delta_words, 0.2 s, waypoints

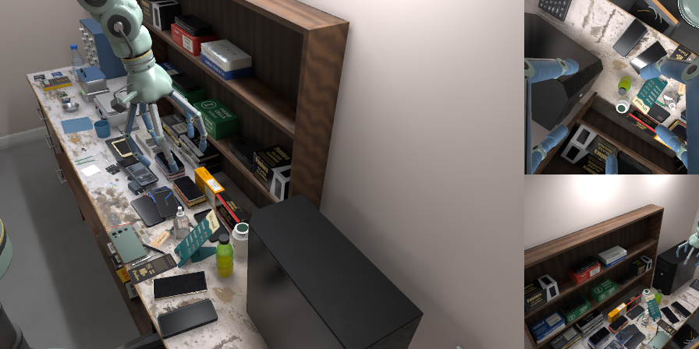R -176 522 766, 24 97 -1, -17 5 99, 120, tips 0 -72 192, 61 -20 192, 37 51 192, -37 51 192, -60 -20 192. Camera 1059, 2 61 79, 100 -4 0

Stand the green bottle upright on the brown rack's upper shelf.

R right 5 down 49 away 4 tipaway 3 cw 8 tipright 5 close 13t500509500i496501500m497496500r503496500l504501500
